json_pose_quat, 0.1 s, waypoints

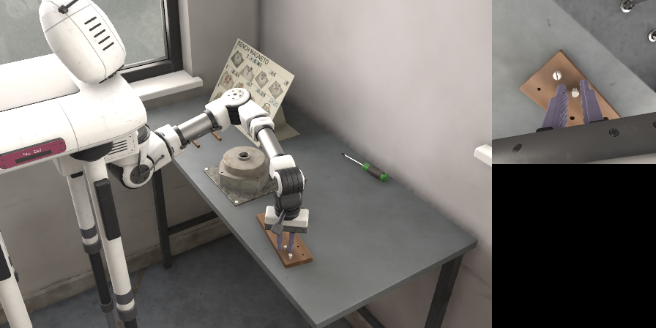R 530 -347 37, 0 1 -100, -78 63 0, 18. Base. Camera -118 -1211 1065, 42 70 -57, 85 -52 0
{"arm": {"position": [0.530, -0.347, 0.037], "rotation": [0.002, -0.429, 0.903, 0.003], "gripper": 0.018}, "base": [0.000, 0.000, 0.000]}

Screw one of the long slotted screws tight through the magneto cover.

{"arm": {"rotation": [0.000, -0.428, 0.904, 0.002], "gripper": 0.000}}
